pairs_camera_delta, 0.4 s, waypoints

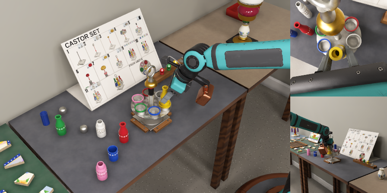R 77 0 1326, -46 58 67, 25 -64 72, 35. Camera 1009, -2 -75 -66

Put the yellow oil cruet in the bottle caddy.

position x=+0 y=+9 z=+8 grip=-7
